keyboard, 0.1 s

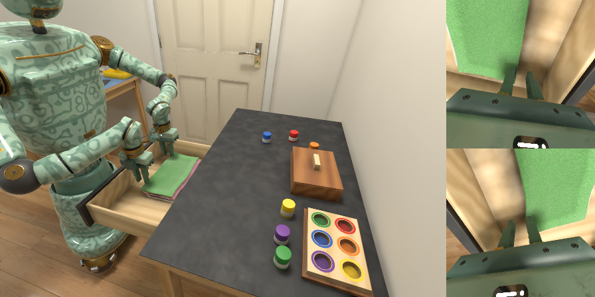R -300 562 616, 3 100 -2, 95 -4 -30, 24. L -239 564 788, 5 100 -1, -95 5 31, 24. Base. Camera 1298, 1 56 83, 100 -1 0

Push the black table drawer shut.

R> r3 w1 j1 L> a1 r3 j1
